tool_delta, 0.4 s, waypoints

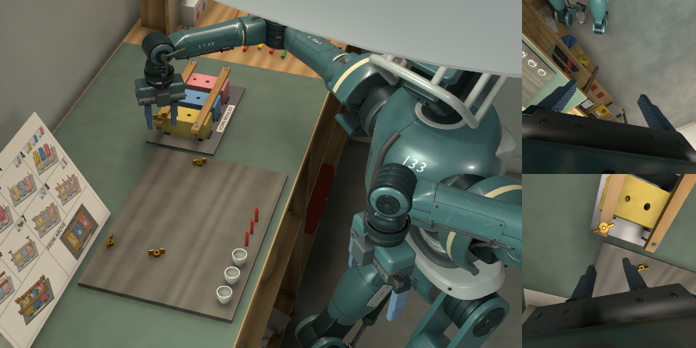R -198 1224 1561, 0 100 0, 96 0 29, 48. L 217 991 855, 0 100 0, 42 0 -91, 110. Base. Camera 1336, 2 66 75, 100 -4 0

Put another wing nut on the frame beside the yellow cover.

R343462515500500505500 L500500500 B500500500
